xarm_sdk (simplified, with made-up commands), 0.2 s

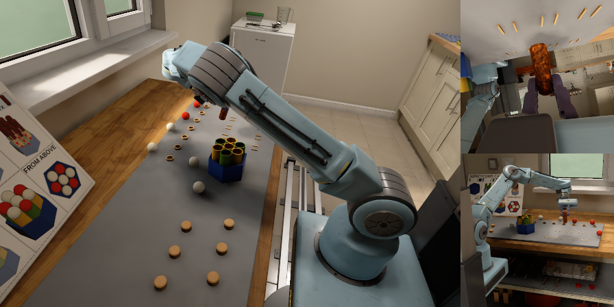R 466 -318 111, -77 -15 -62, 17 -99 3, 22. Base. Camera 291 450 495, 15 -80 -59, -97 -24 8
arm.set_servo_cartesian([465.5, -318.0, 111.3, 177.3, 51.9, 7.4])
arm.set_gripper_position(260)
base.move(0.0, 0.0, 0.0)

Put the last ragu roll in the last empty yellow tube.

arm.set_servo_cartesian([456.0, -266.3, 126.4, 177.1, 55.0, 11.9])
arm.set_gripper_position(257)
base.move(0.0, -0.2, 0.0)
